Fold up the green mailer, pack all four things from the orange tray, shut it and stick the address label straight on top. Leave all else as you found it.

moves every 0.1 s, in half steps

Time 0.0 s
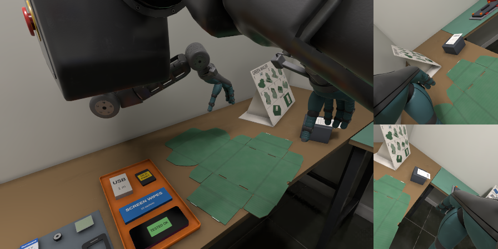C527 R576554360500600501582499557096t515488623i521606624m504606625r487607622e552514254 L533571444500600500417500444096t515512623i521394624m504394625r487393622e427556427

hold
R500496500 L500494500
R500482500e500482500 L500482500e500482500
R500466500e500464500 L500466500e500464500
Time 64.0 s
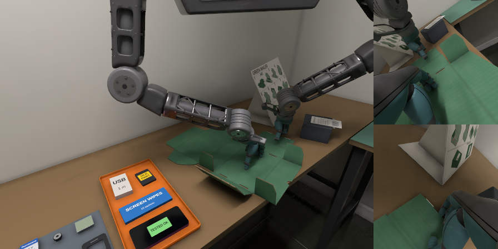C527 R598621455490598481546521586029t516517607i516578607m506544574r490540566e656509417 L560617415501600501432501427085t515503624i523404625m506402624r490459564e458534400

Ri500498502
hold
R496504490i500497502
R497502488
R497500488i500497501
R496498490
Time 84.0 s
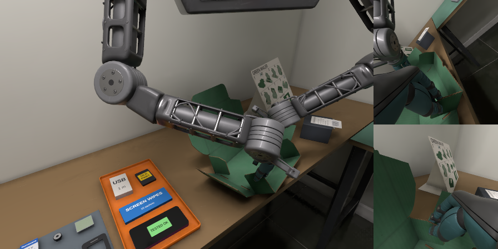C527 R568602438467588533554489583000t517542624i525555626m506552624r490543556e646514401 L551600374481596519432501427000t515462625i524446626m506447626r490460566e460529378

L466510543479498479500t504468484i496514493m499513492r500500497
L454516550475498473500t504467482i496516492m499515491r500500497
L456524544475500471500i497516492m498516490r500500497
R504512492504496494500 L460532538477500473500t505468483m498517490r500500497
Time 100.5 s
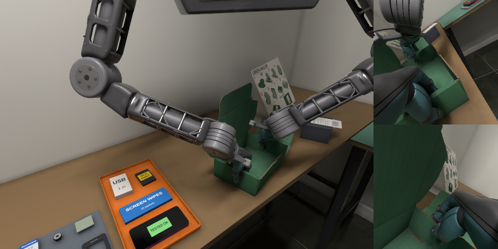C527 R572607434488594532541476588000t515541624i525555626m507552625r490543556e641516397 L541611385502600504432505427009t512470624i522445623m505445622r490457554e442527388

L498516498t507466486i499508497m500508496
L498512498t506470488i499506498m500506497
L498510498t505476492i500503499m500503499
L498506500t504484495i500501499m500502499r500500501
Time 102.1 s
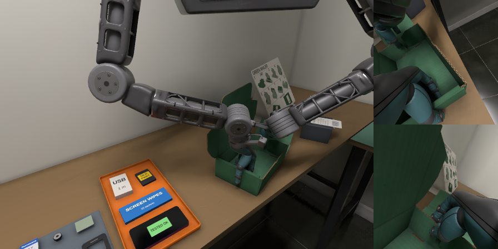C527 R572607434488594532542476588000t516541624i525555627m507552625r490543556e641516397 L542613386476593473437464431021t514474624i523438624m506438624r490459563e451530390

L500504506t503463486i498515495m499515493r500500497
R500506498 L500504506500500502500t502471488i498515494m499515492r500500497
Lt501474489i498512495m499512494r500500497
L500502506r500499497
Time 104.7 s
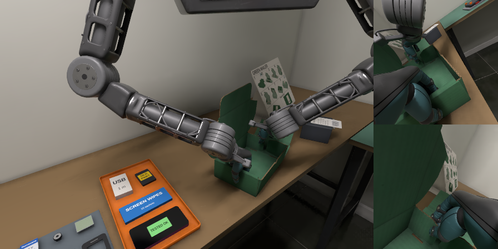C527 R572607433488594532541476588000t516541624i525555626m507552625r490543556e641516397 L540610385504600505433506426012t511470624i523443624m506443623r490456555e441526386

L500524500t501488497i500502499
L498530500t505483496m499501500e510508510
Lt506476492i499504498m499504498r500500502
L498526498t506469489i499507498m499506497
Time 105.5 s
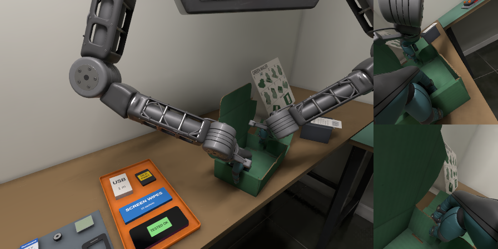C527 R572607433488594532541476588000t516541624i525555626m507552625r490543556e641516397 L541611385502600504433504426009t512470624i522446623m506447622r489457554e442526387

hold
L498516498t506465485m499507496
L498512498t504474491i500505498m499505497r500500501
L498508496t501491498i500502499m500502499
L498504496t500501500i500499500m500499500r500500499
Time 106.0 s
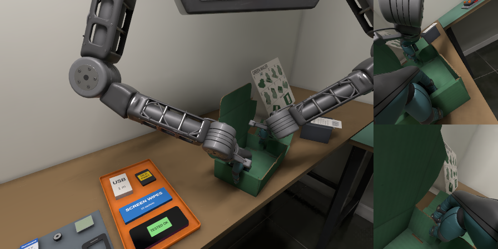C527 R572607433488594532541476588000t516541624i525555626m507552625r490543556e641516397 L541611385502600504433505426009t512470624i522446623m506447622r489457554e442526387

L498500496t500502500i500498500m500498500r500500499
L498496494t500500499i500499500m500499500r500501500
L498492494t500501500i500498500m500498500r500500501
L500492496498500500500t500503500i499498500m501498500
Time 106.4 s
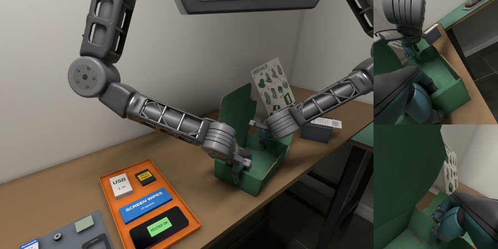C527 R572607433488594532541476588000t516541624i525555626m507552625r490543556e641516397 L541610385504600505433506426015t512473624i522443623m506443623r489457554e441526387

L502502500490500510500m500499499
L504510504479498519500m500500499
L506516506471498525500r500500499
L506518506469498527500
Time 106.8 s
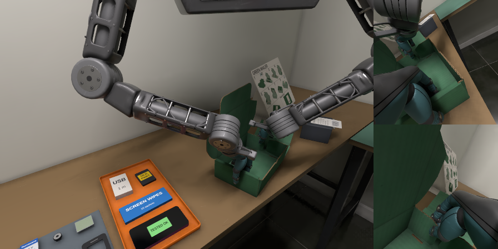C527 R572607433488594532541476588000t516541624i525555626m507552625r490543556e641516397 L541611385492599492434489426020t512476624i521441623m507441622r489457554e444527387

L506518506471498527500i500501499
L506516504473500523500t503493500i502494502m500495503r501503512
L504510502483500515500t503490499i502497502m500498502
L500504500494500506500t504480495i500504499m499505498r500501507
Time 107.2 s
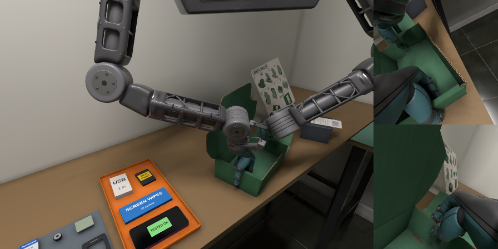C527 R572607433488594532541476588000t516541624i525555626m507552625r490543556e641516397 L541614385477594474438465429021t514474625i523437625m507438625r490460563e450530388

Lt504470489i499513495m499515493r500499498
L500502502t503471488i498514494m499516492r500500497
L502502504t502474489i499511496m499513494r500500497
Lt501474489r500500497
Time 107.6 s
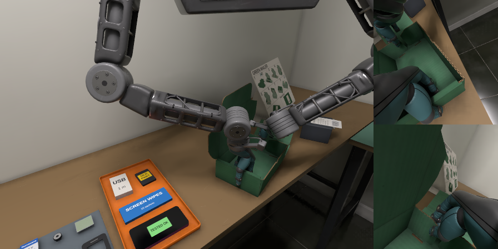C527 R572607434488594532541476588000t516541624i525555626m507552625r490543556e641516397 L541614384477594474438465430006t515465623i523444622m506444622r490459561e450530388

L500502502m499513494
L498502502i498508497r500499497
hold
hold
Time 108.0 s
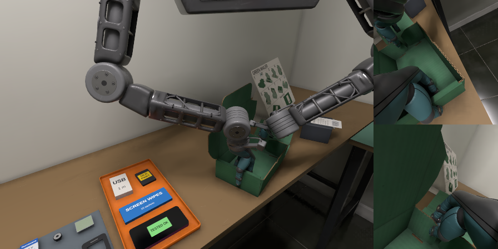C527 R572607434488594532541476588000t516541624i525555626m507552625r490543556e641516397 L541614384477594474438466429006t515465623i522444623m506444622r490458557e450530388

Lt500474488m499513493r500499498
hold
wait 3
L500506502498500504500t499474489m499514493
L500508502496500504500
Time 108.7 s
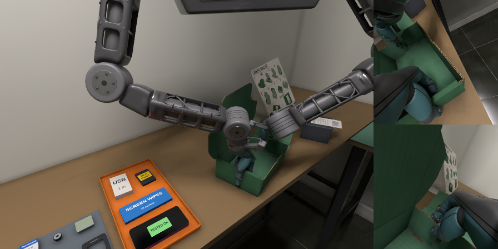C527 R572607434488594532541476588000t516541624i525555626m507552625r490543556e641516397 L541614384477594474438465429006t515465623i522444623m506444622r490457556e450530388

L500512504494498506500
L498514504494498506500
L498518504494500506500t499473488i500507497
L498520504492500506500e513508515
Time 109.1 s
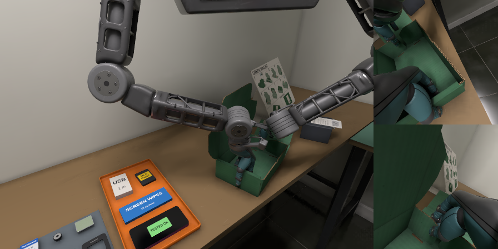C527 R572608434488594532541476588000t516541624i525555626m507552625r490543556e641516397 L541615384475593472439462430006t513466623i522446622m505445621r490457556e451530388

Lt505470487i499508497m500509497
hold
L498516502496500506500
hold
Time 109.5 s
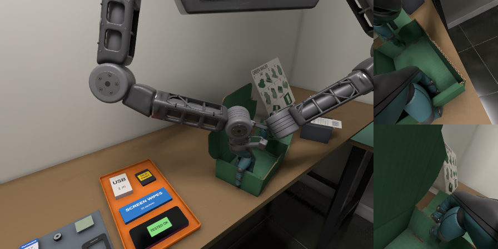C527 R572608434488594532541476588000t516541624i525555626m507552625r490543556e641516397 L541615384475592471439461431006t514467622i522446622m506445621r490457556e452530389

hold
L496516502500498502500t504473489i499506498m500507498
L496514500504498498500t503479493i500502500m500504500
L496512500506498496500t503483495i500500501m500502500
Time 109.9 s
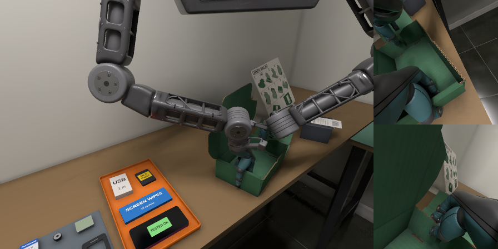C527 R572608434488594532541476588000t516541624i525555626m507552625r490543556e641516397 L541615384476593472439464429006t514467622i522446622m506445621r490457556e451530389

L496510500506498496500t502487497i500499501m500501501
L496508500504498496500t502490498i500499500m500500501
Lt501492498
Lt501493498
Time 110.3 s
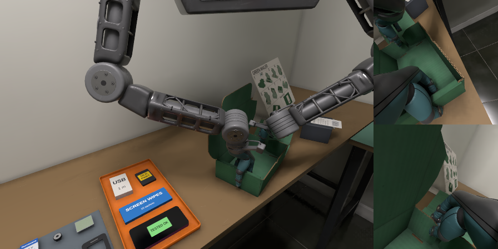C527 R572607434488594532541476588000t516541624i525555626m507552625r490543556e641516397 L541615384480595476439468428007t515466623i522444623m506444623r490457555e450530388

Lt501494498i500499500m500499500
hold
Lt501495499
L498504502t501496499
Li501498501
Lt500492498i500500501m500502499r500500501
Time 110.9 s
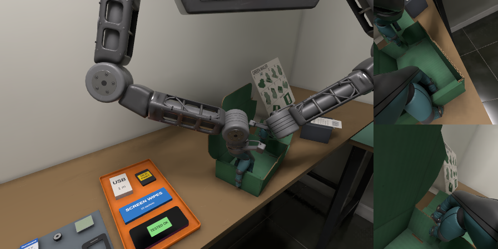C527 R572607434488594532541476588000t516541624i525555626m507552625r490543556e641516397 L541616384479595475439468428009t515467623i523442624m506443623r490457555e450530388

L498502500t502482494i499506498m499507497r500501502
Lt503471487i498512495m499512494
L498502500r500501501
Lt503471487i499510496m499513494
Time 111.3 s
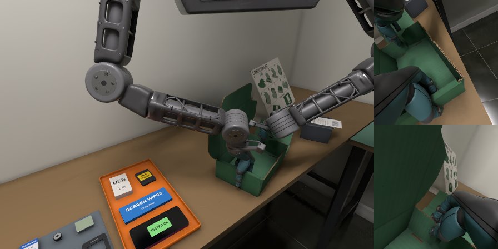C527 R572607434488594532541476588000t516541624i525555626m507552625r490543556e641516397 L541616384479595475439468428005t515465623i522444623m506444623r490457556e450530388

hold
hold
Lm501514493
hold
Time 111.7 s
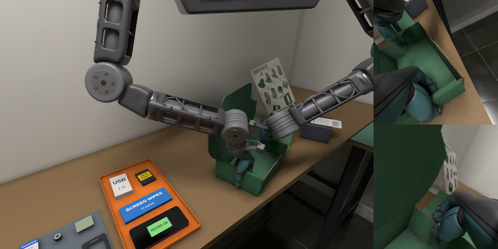C527 R572607434488594532541476588000t516541624i525555626m507552625r490543556e641516397 L541616384480595476438468428005t515465623i523445623m506444623r490457556e449530388

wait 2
Lt501473488i499507497m498511494
Lt501478491i499504498m498509495
Lt500482493i499502499m498507496
L498502500t500484495i500502500m498506497
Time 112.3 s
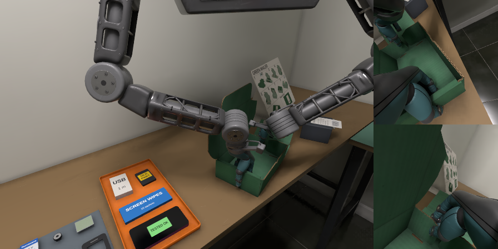C527 R572607434488594532541476588000t516541624i525555626m507552625r490543556e641516397 L541615384480595476439468428006t515465623i523444623m507444623r490457556e450530388

Lt500490497i500501500m499505498r500500499
Lt500496499m500502499r500500501
L498500500502498500500t500499500i500501499m501500500
L496492498512498491500
L496484494523500481500
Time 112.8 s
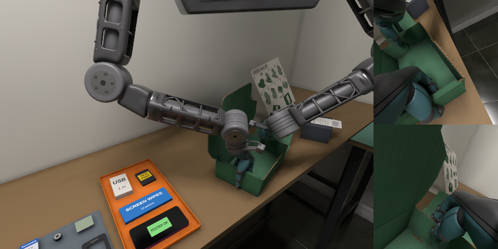C527 R572607434488594532541476588000t516541624i525555626m507552625r490543556e641516397 L541615385482596479438472426009t515467624i523444623m507444623r490456557e449529387

L494478490527500477500t500497499r500501499
L497476488529500475500r500501499
L497476488529498475500t500490497r500501499
L498476490529498475500t500491498i501494502m499496502r500505508
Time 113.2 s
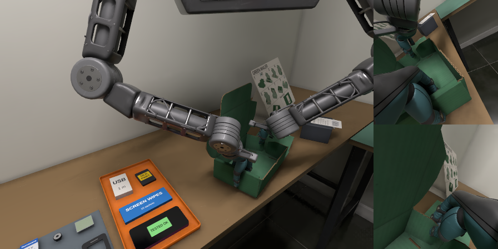C527 R572607433488594531541476588000t515541624i525554626m507553625r490543556e641516397 L541612384495600495435493424019t515478626i523444623m507444623r490455558e443526385

Rt500528486m498488493 L500484494521498481500t501484498i500496502m499498502
Lt501478496i500499501m499501500r500503503
Lt502474494i499504499m500505498r500500497
L502498502r500500497
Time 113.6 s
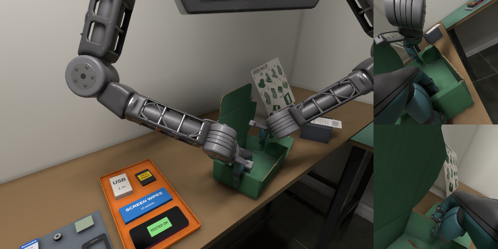C527 R571608433488594531541476588000t514541624i525553626m505554626r490543556e641516397 L541609383504600505435507424024t514480626i523441625m506442624r490458565e441525384

Lm500503499r500500497
Lm500501500r500500497
Rt502528487m500486492 L502502502r500500497
L502508504r500500497
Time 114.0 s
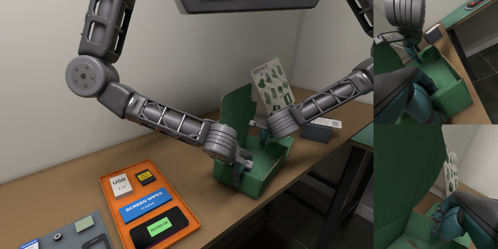C527 R572608433488594531541476588000t514542624i525553626m505554626r490543556e641516397 L541609383504600505435507424020t514479626i523444624m506444624r489455564e442525384

L500512504r500500497
L500512504m500501499r500500497
Rm504486491 L502512504r500500497e506506508
L502512504t502478495
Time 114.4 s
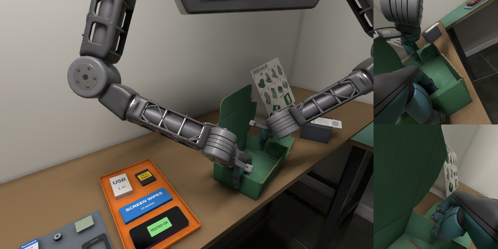C527 R572607433488594531541476588000t513541624i525552626m501553625r490543556e641516397 L541612383504600505435507424018t514477625i523444624m506444623r489454563e443526384

L502512504
L502516504
Lm500501500
hold
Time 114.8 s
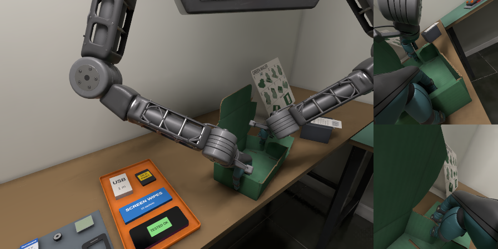C527 R572608433488594531541476588000t514541624i525552626m504553625r490543556e641516397 L541613383504600505435506424017t514477625i523444624m506445623r489453561e443526385

Ri493478488m501486492
hold
hold
Rm496489494 L500512504
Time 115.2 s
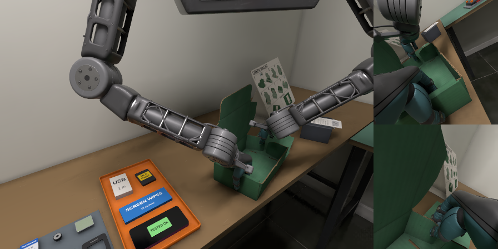C527 R572608433488594531541476588000t514541624i524552625m509553625r490543556e641516397 L541613383504600504435506424017t514477625i523444624m506446623r489453561e443526385

hold
Rt503529486m497488493
Rm499487492
hold
